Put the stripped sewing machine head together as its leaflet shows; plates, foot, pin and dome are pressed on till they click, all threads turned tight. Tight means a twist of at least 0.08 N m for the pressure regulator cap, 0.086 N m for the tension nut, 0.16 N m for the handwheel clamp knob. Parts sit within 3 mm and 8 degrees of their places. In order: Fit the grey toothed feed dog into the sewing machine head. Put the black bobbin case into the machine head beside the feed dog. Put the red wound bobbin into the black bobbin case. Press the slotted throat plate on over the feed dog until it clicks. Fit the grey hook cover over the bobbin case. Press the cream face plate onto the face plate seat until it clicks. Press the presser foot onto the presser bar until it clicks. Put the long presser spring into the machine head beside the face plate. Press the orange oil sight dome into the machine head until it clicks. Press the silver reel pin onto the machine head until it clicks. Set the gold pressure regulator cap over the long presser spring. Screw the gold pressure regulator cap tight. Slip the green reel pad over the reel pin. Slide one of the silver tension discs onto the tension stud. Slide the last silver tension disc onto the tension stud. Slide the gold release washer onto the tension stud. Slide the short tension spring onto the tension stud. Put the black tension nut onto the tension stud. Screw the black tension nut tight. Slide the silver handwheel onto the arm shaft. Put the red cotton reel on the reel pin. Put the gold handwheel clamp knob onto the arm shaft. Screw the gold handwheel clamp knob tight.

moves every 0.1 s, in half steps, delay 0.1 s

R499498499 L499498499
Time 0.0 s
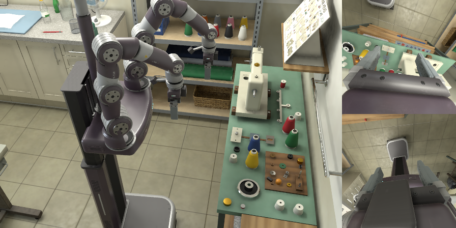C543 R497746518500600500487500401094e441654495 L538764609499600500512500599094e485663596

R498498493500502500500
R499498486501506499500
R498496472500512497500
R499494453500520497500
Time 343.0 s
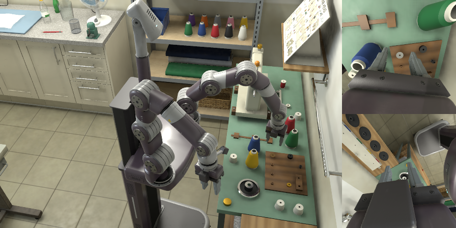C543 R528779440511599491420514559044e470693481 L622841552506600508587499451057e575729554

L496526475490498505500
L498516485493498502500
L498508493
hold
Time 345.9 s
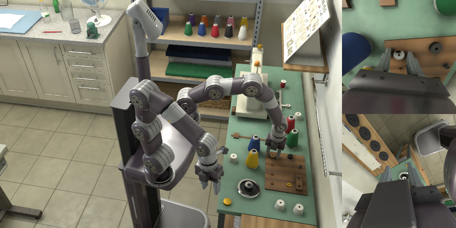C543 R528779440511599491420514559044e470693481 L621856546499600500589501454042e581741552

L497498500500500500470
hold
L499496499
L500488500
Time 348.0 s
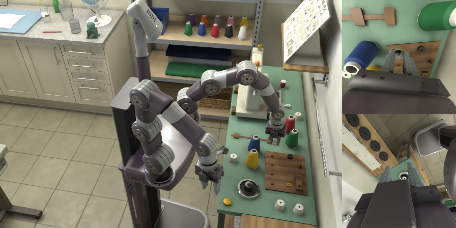C543 R528779440511599491420514559044e470693481 L623839555512599501589490456025e575728557

L514418571505498470500
L514418571505496470500
L514416574505496470500
L513416573508498470500
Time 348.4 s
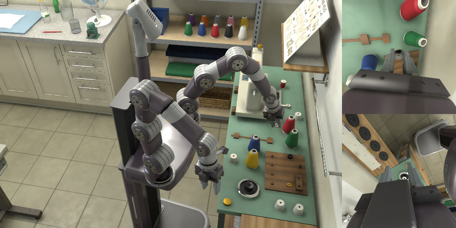C543 R528779440511599491420514559044e470693480 L627821571534594505586471457025e564715565

L510416573509498468500
L509414575509496468500
L506416578509496468500
L506416578512498468500
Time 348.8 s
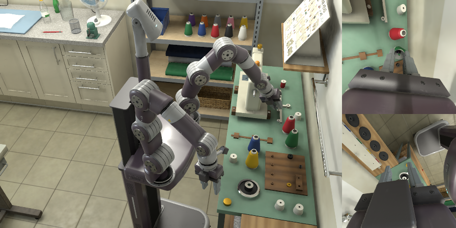C543 R528779440511599491420514559044e470693480 L630801589558581512576452456025e548704572

Re500498500 L505418576515498468500e441492512
L500420578516498466500e447496512
L496422580518500468500e458492514
L495424581518502468500
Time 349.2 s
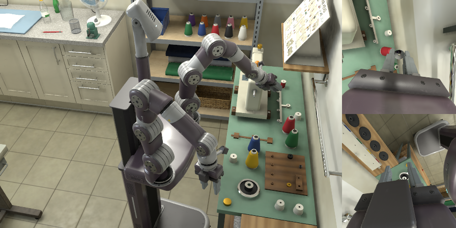C543 R528779440511599491420514559044e470692480 L630786603573565519565442451025e540702574

L494430585517502469500
L490436587518504471500
L483446592520506472500
L479460593518510473500
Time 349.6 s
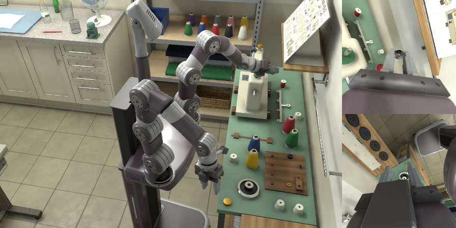C543 R528779440511599491420514559044e470692480 L628772622587544524549436441025e534701579

L475478595517512478500
L470492597516512479500
L465506594514514481500
L462518592516516482500
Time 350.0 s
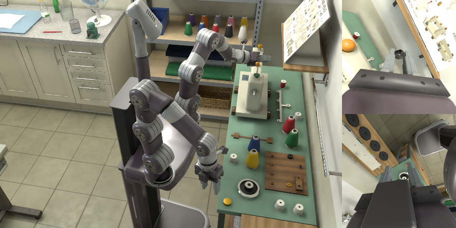C543 R528779440511599491420514559044e470692480 L622768643595526519531437429025e534705591

L458526586516516485500
L455532583515516486500
L454536579516516488500
L452542578516518488500
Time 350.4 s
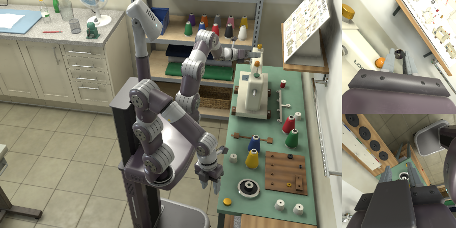C543 R528779440511599491420514559044e470692480 L613775662599514508515443419025e534716610

L451546574518518489500
L450552571518518489500
L452556567519518490500
L453562560519518490500
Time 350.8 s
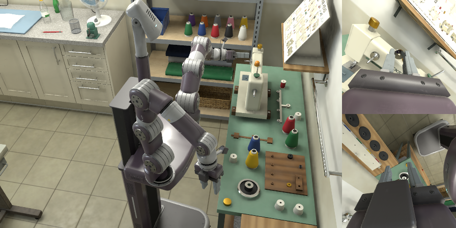C543 R528779440511599491420514559044e470692480 L602786678600506494497454411025e530735629

L459564552519516490500
L467562543521514492500
L478550528517510493500
L487536518512506495500
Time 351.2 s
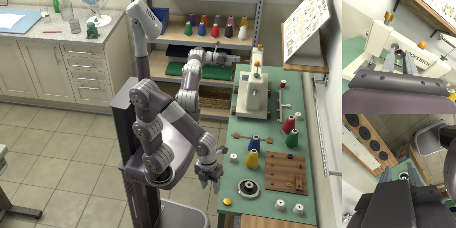C543 R528779440511599491420514559044e470692480 L593800689598502482483468407025e525761640

L495520509508504497500
L496512502505502497500
hold
hold
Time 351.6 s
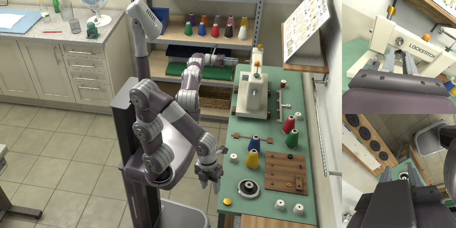C543 R528779440511599491420514559044e470692480 L592805691598500479480473406025e524775642

L501498499
hold
hold
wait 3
L501496496
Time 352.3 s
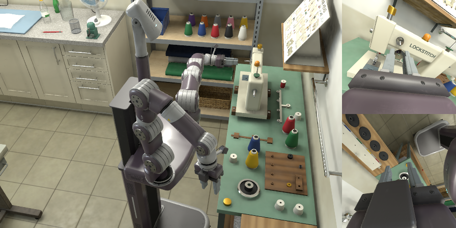C543 R528779440511599491420514559044e470692480 L592805691598500479480473406025e524775642

hold
L501498496
hold
hold
L511494496
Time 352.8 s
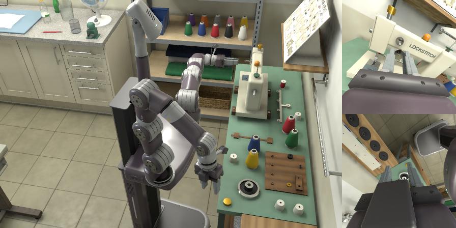C543 R528779440511599491420514559044e470692480 L592805691598500479480473406025e524775642

L522490493
L532488491
L534486492
L525490493501500501500
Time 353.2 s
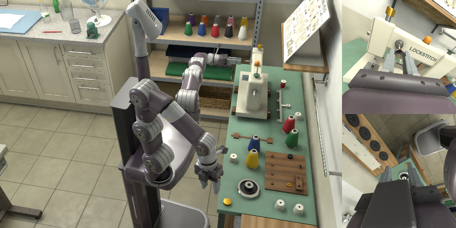C543 R528779440511599491420514559044e470692480 L597803690598500479480473406025e527774642

L517494493
hold
hold
hold
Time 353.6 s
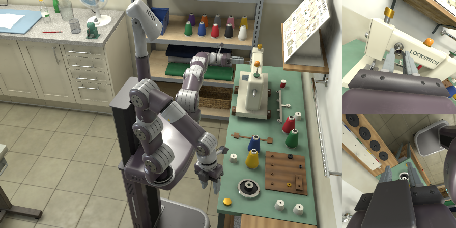C543 R528779440511599491420514559044e470692480 L600802690598501479480474406025e529773641

hold
L503498497
L505500497500502500500
L508500497
L507498495
